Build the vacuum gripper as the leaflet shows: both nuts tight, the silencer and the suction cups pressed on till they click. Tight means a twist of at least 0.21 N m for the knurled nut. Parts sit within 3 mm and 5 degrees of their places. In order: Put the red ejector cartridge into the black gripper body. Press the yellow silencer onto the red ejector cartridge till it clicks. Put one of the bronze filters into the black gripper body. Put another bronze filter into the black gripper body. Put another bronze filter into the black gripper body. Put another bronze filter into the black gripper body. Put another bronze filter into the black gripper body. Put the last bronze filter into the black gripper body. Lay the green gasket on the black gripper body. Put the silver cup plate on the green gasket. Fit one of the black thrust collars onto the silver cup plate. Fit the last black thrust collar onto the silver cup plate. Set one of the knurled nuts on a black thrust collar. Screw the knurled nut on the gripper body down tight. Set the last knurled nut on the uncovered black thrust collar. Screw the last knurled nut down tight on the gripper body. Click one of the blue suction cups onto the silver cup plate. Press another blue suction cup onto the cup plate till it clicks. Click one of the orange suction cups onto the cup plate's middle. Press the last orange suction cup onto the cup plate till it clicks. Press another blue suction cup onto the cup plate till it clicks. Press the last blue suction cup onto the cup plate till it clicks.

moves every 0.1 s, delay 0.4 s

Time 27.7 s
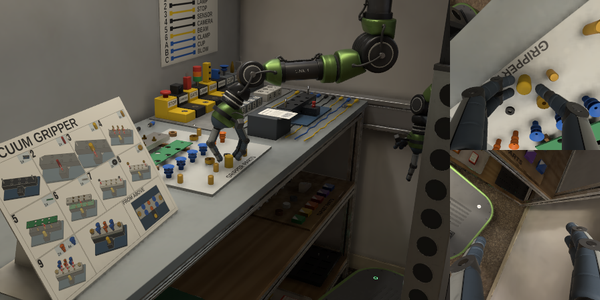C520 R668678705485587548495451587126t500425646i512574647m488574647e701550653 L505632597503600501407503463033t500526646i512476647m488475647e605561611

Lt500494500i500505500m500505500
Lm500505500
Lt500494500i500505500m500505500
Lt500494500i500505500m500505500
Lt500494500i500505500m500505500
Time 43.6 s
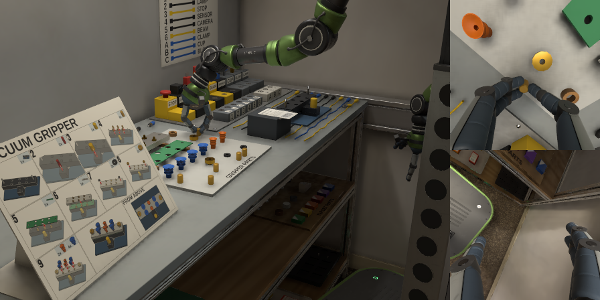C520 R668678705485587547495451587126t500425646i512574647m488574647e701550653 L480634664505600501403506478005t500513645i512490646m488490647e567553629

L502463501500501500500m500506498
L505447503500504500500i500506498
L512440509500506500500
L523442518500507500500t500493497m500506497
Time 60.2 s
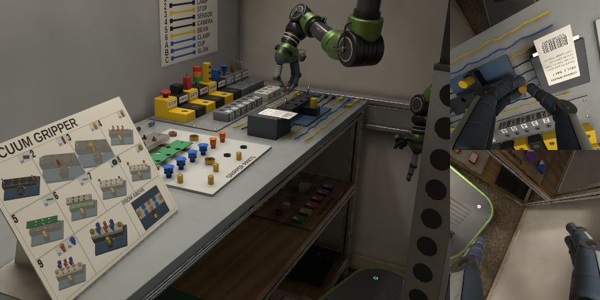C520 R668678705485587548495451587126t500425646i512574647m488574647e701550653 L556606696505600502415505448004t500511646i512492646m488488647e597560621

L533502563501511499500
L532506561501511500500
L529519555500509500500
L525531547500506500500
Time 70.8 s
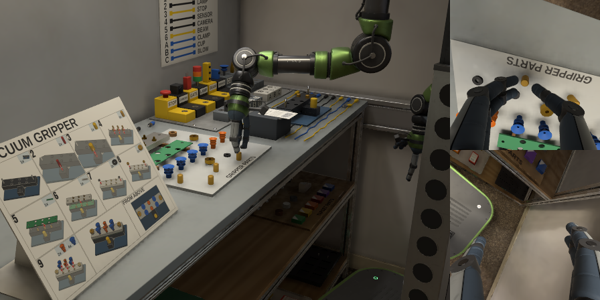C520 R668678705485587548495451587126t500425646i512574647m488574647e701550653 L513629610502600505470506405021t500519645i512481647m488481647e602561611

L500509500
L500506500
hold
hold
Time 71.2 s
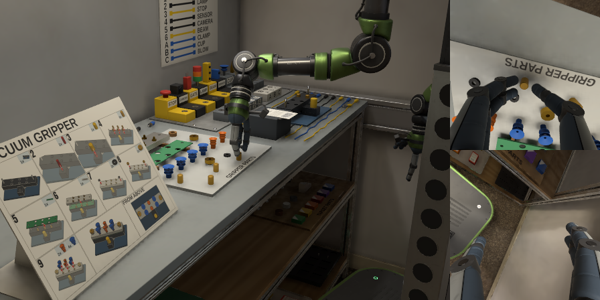C520 R668678705485587548495451587126t500425646i512574647m488574647e701550653 L513632609502600505470506405021t500519645i512481647m488481647e602561611

L501500500
Lt500496500i500505500m500505500
Lt500495500i500506500
Lt500495500m500505500
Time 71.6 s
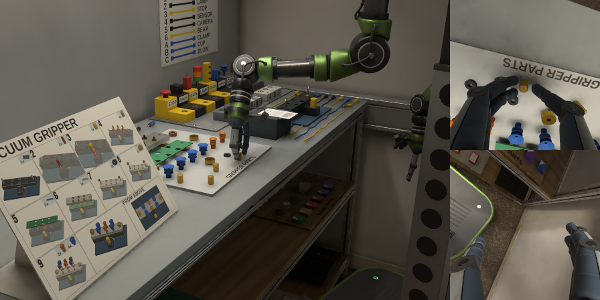C520 R668678705485587548495451587126t500425646i512574647m488574647e701550653 L513634609502600505470506405021t500519645i512481647m488481647e601561611

Lt500495500i500506500m500506500
Lt500495500i500506500m500506500
Lt500495500i500506500m500506500
Lt500499499i500502499m500502499
Lt500496498i500503498m500504498
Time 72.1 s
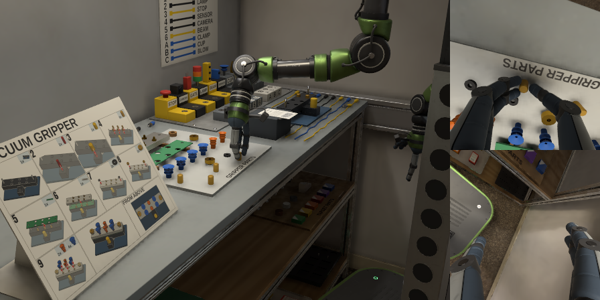C520 R668678705485587548495451587126t500425646i512574647m488574647e701550653 L513634609502600505470506405011t500515645i512486647m488486647e601561611

Lt500492496i500505497m500506497
Lt500491496i500506497m500507497
hold
Lt500492497i500506498
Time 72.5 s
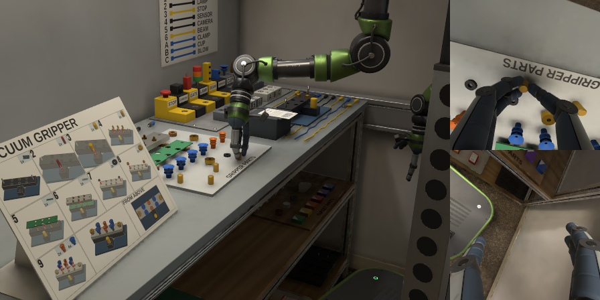C520 R668678705485587548495451587126t500425646i512574647m488574647e701550653 L513634609502600505470506405007t500513646i512489647m488489647e601561611

hold
L500493500m500507497
L500481500
L501464502500502500500
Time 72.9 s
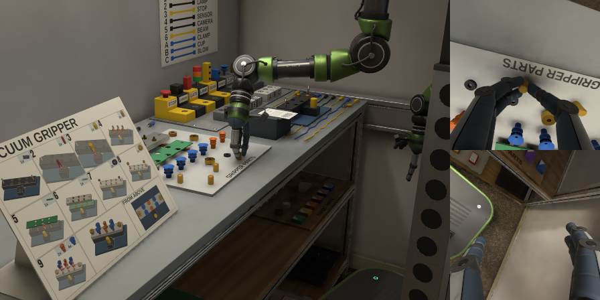C520 R668678705485587548495451587126t500425646i512574647m488574647e701550653 L513634609502600505470506405004t500512645i512490646m488489647e601561611

L503447505500505500500
L507440514500509500500
L512442526500511500500
L518454540500512500500
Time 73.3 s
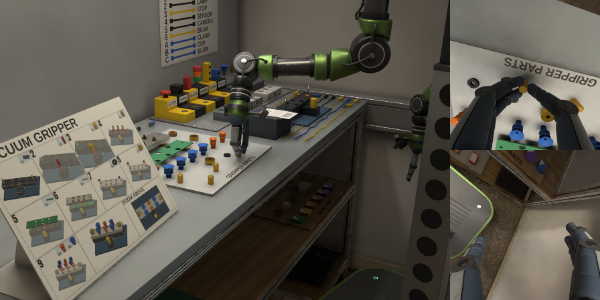C520 R668678705485587548495451587126t500425646i512574647m488574647e701550653 L513631609502600505469506405004t500512645i512490646m488489647e601561611

L523468553500513500500
L526482561500513499500
L528492564500512499500
L528498566501512499500
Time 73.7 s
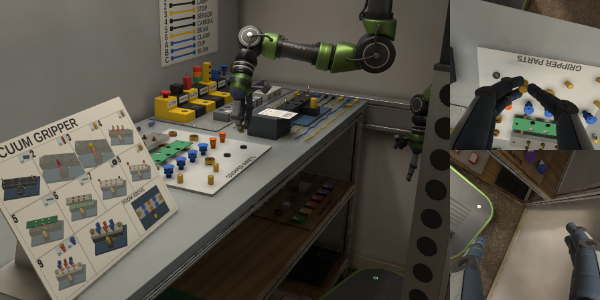C520 R668678705485587548495451587126t500425646i512574647m488574647e701550653 L515612615502600505460505408004t500512645i512490646m488489647e605561610

L529500566501512499500
L529500567501512499500
L529500566501512499500
L529501566501512500500
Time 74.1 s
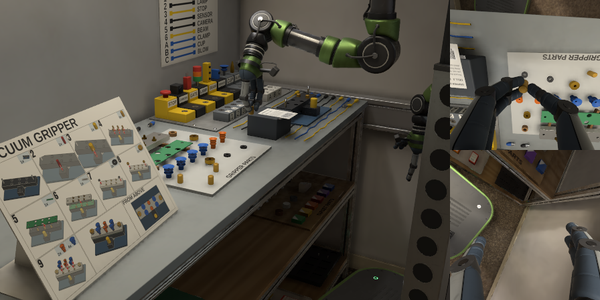C520 R668678705485587548495451587126t500425646i512574647m488574647e701550653 L522606632503600504449505414004t500512645i512490646m488489647e607561608

L528501566501513500500
L529501567501513499500
L529500567501513499500
L529500567501512499500
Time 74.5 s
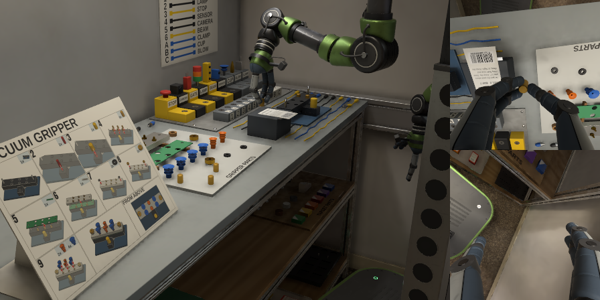C520 R668678705485587548495451587126t500425646i512574647m488574647e701550653 L532606656504600503436505423004t500512645i512490646m488489647e604561609

L529500566501512499500
L529500566501511499500
L529500566501511500500
L528500566501510500500
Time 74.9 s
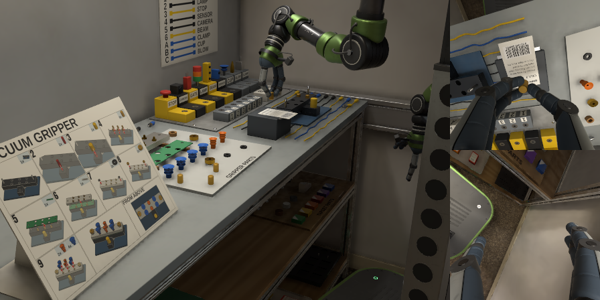C520 R668678705485587548495451587126t500425646i512574647m488574647e701550653 L541606679504600503426505433004t500512645i512490647m488489647e598561615

L529499566500509500500
L528500565500508499500
L529502564501508499500
L527512560501507499500
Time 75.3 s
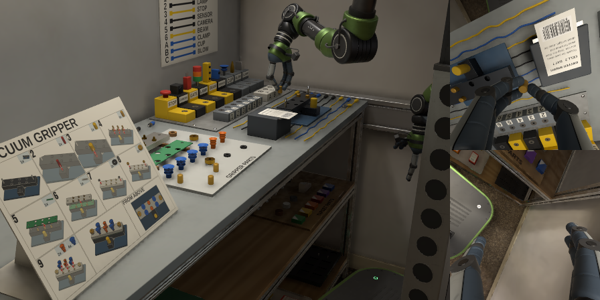C520 R668678705485587547495451587126t500425646i512574647m488574647e701550653 L550606701504600503418505443004t500512645i512490647m488489647e594559628

L524526553501506500500
L518536540
L511537524501502500500
L505529510
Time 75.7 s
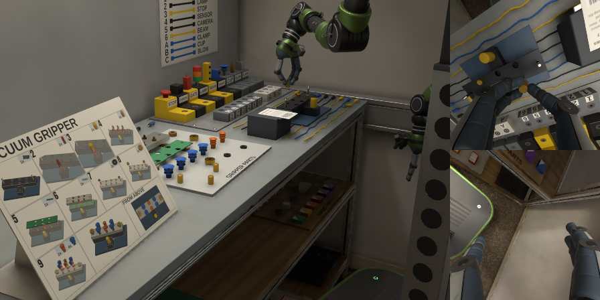C520 R668678705485587547495451587126t500425646i512574647m488574647e701550653 L559607723505600502413505451004t500512645i512490647m488489647e592554645

hold
L500507498
L500501498
hold
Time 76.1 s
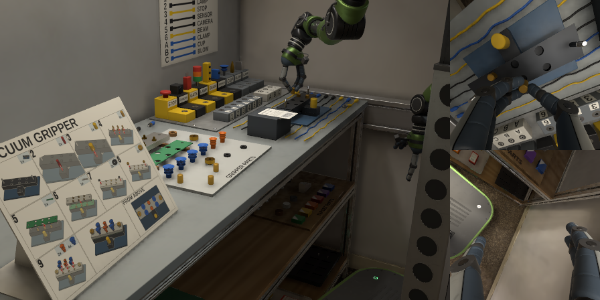C520 R668678705485587547495451587126t500425646i512574647m488574647e701550653 L565618736505600502411505455004t500512645i512490647m488489647e593548659

hold
hold
hold
hold
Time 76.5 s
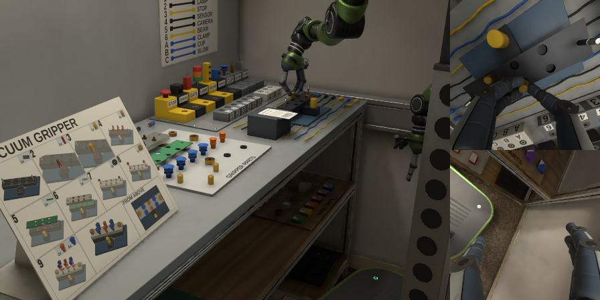C520 R668678705485587547495451587126t500425646i512574647m488574647e701550653 L565621736505600502411506455004t500512645i512490647m488489647e593547660

hold
L500499498
hold
L500499498
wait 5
L501499499501500499500
L501500499502500498500
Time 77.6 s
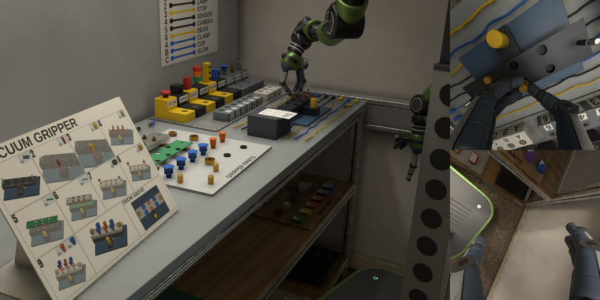C520 R668678705485587547495451587126t500425646i512574647m488574647e701550653 L565621736505600502411506455004t500512645i512490647m488489647e593547660

L501501498503500498500
L500502498
L500503498502500499500
L500504499
L501505499
L501505499
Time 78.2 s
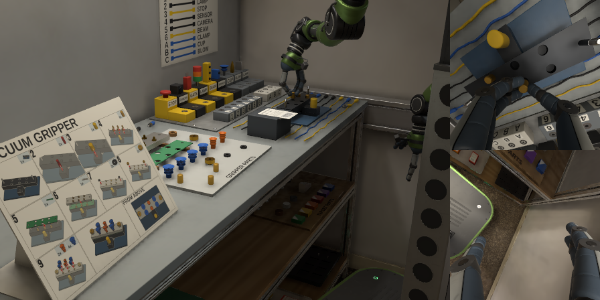C520 R668678705485587547495451587126t500425646i512574647m488574647e701550653 L565621736507600504411508456004t500512645i512490647m488489647e592548659

L501505499
L500505499
L500504499
hold
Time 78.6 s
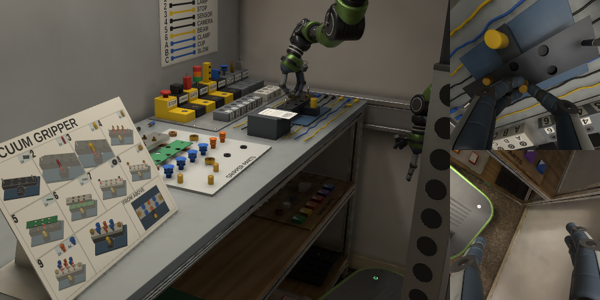C520 R668678705485587547495451587126t500425646i512574647m488574647e701550653 L565623736508600505411509456004t500512645i512490647m488489647e592548658

hold
hold
Lt500497499i500503499m500504499
Lt500501500i500501500m500501500
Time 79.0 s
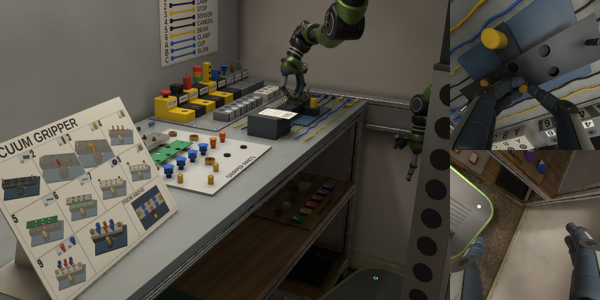C520 R668678705485587547495451587126t500425646i512574647m488574647e701550653 L565625736508600505411509456004t500512645i512490647m488489647e592548658

Lt500502500i500498500m500498500
Lt500503500i500497500m500497500
Lt500504500i500496500m500496500
Li500496500
Lt500504500m500497499
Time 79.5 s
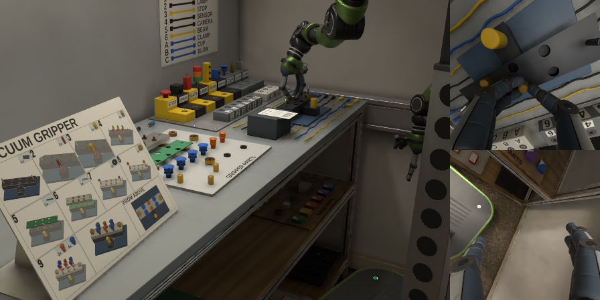C520 R668678705485587547495451587126t500425646i512574647m488574647e701550653 L565625736508600506411509456006t500512645i512490647m488489647e592548658

hold
Lm500499500
Lt500502501
L500493499
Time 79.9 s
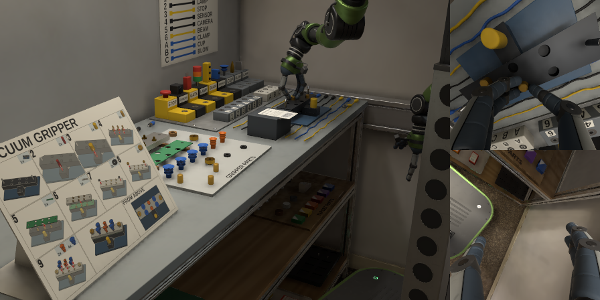C520 R668678705485587547495451587126t500425646i512574647m488574647e701550653 L565625736508600506411509456012t500515645i512486647m488485647e592548658

L500481499t500502501
L497467493t500502501i500497500m500498500
L492458482t500501500
L485460466t500501500
L479471451499499500500
L473484441
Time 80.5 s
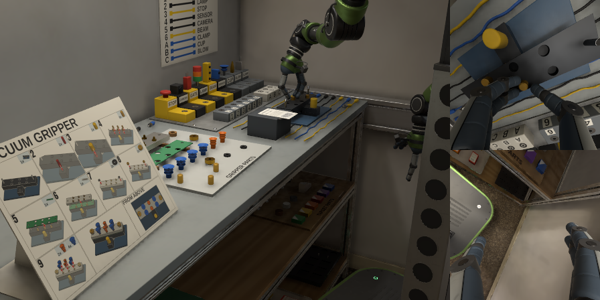C520 R668678705485587547495451587126t500425646i512574647m488574647e701550653 L565623736508600505411509456017t500518645i512485647m488484647e592548658

L471493436
L469498435
L470499435499500501500
L470500435
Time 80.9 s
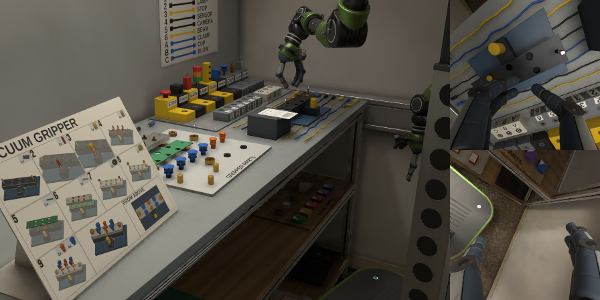C520 R668678705485587547495451587126t500425646i512574647m488574647e701550653 L561610728508600506411509456020t500519645i512482647m488482647e592553648

L471500435
L470500435499499501500
L470500436
L470500436
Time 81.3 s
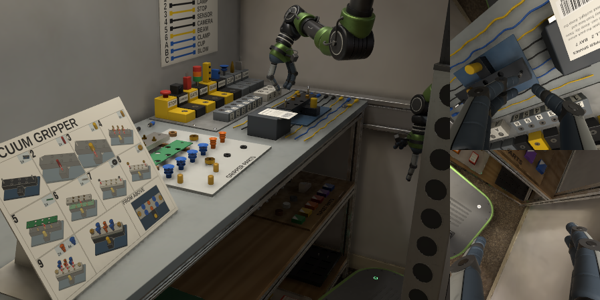C520 R668678705485587547495451587126t500425646i512574647m488574647e701550653 L553609709508600505411509455020t500519645i512482647m488482647e593558631

L470500436
L471499436
L471499436499499501500
L471499436
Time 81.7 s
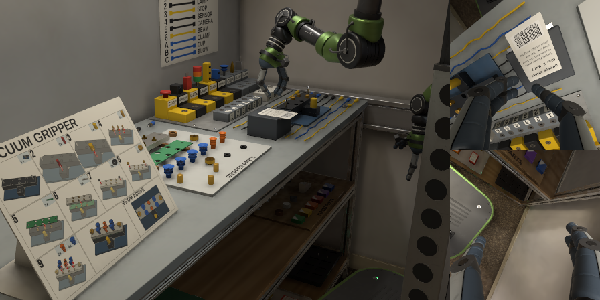C520 R668678705485587547495451587126t500425646i512574647m488574647e701550653 L541609685507600505411509454020t500519645i512482647m488482647e597561617

L470500436
L470500436
L469500436
L470500436499499501500
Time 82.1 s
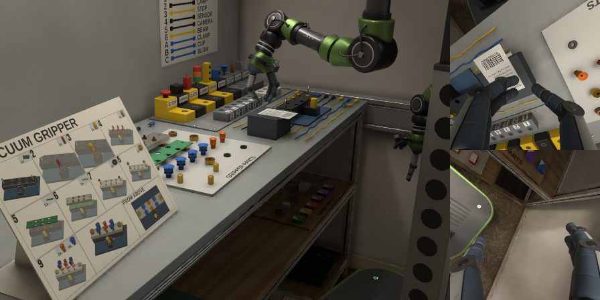C520 R668678705485587548495451587126t500425646i512574647m488574647e701550653 L532609663507600505412509454020t500519645i512482647m488482647e604561608

L470500436
L470500436498499502500
L469500436
L469500436
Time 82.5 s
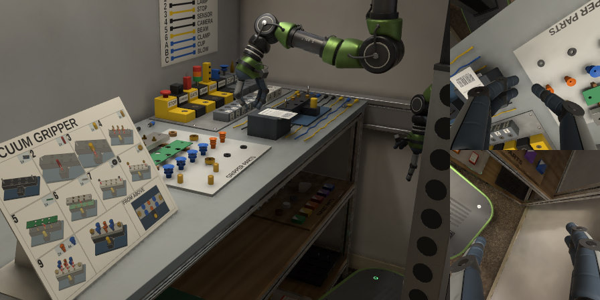C520 R668678705485587548495451587126t500425646i512574647m488574647e701550653 L522609642507600505412508453020t500519645i512482647m488482647e609561607

L469500436
L470504437
L471512439499499501500
L475526447
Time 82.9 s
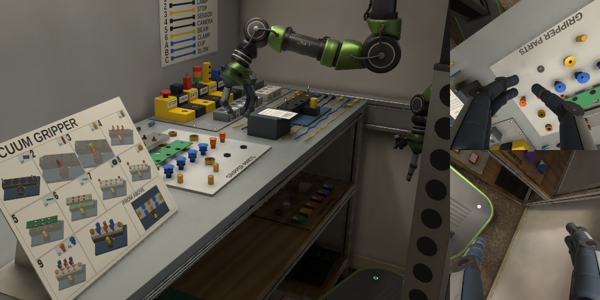C520 R668678705485587548495451587126t500425646i512574647m488574647e701550653 L513609623506600504412507453020t500519645i512482647m488482647e608561610

L480542458
L486549472
L493546485
L497533494
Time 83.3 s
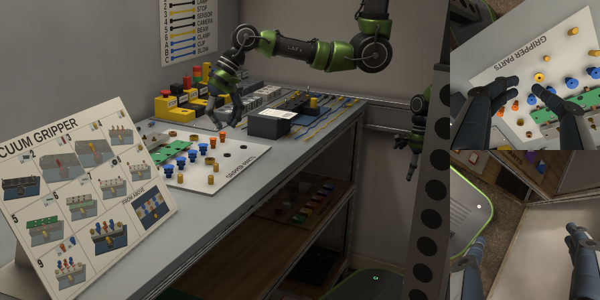C520 R668678705485587548495451587126t500425646i512574647m488574647e701550653 L502610599506600504412507452020t500519645i512482647m488482647e600561611

L500518499
hold
hold
hold
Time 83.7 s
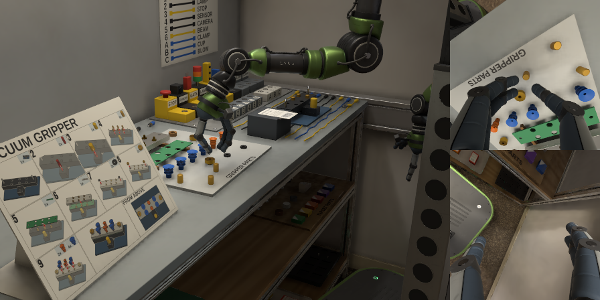C520 R668678705485587548495451587126t500425646i512574647m488574647e701550653 L496624587506600503413506452020t500519645i512482647m488482647e593561610

hold
hold
hold
hold
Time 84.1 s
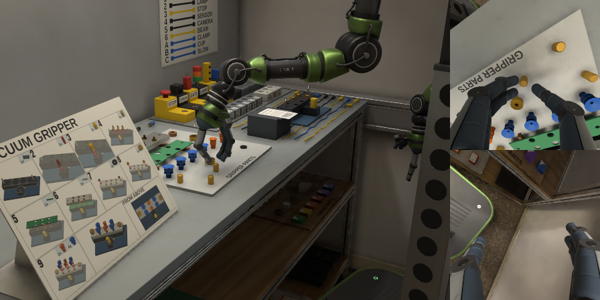C520 R668678705485587548495451587126t500425646i512574647m488574647e701550653 L496629587505600503413506452020t500519645i512482647m488482647e593561610

hold
L501499502
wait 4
L501505501
L501510501
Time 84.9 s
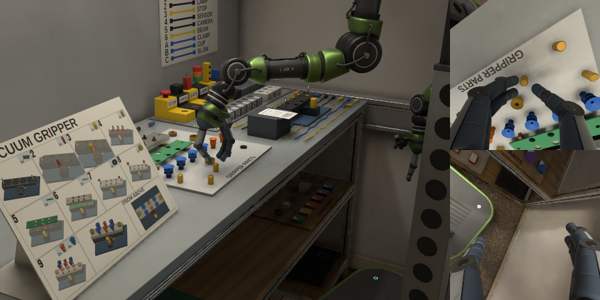C520 R668678705485587548495451587126t500425646i512574647m488574647e701550653 L496629587505600503413506452020t500519645i512482647m488482647e593561610

L501512501
L501511501
L501509500
L500506500
hold
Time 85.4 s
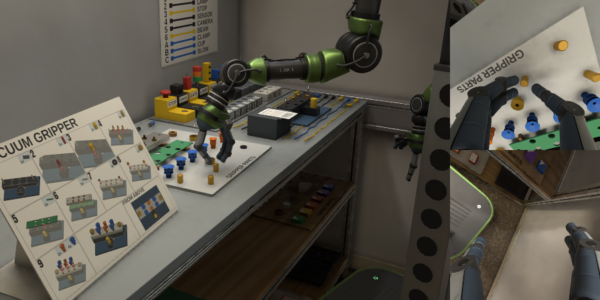C520 R668678705485587548495451587126t500425646i512574647m488574647e701550653 L496631588505600503413506452020t500519645i512482647m488482647e593561610

hold
hold
Lt500496500i500505500m500505500
Lt500495500i500506500m500506500
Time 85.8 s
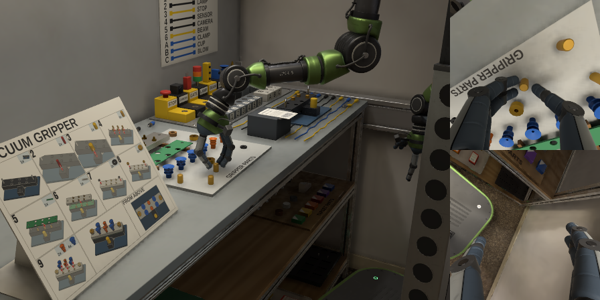C520 R668678705485587548495451587126t500425646i512574647m488574647e701550653 L496634588505600503413506452020t500519645i512482647m488482647e592561609

Lt500495500
Lt500495500i500506500m500506500
Lt500495500i500506500m500506500
Lt500497500i500506500m500506500
Lt500499499i500502499m500502499
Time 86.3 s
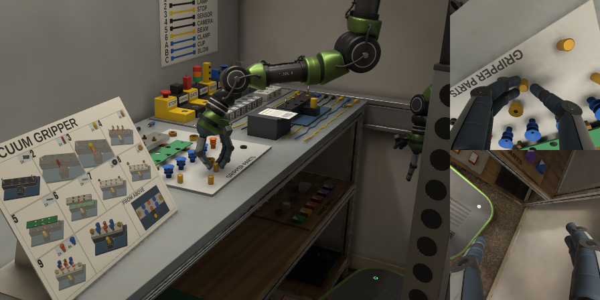C520 R668678705485587548495451587126t500425646i512574647m488574647e701550653 L496634588505600503413506452013t500516645i512486647m488486647e592561609

Lt500496498i500504498m500503498
Lt500492496i500506496m500505497
Lt500490496i500508496m500506497
hold
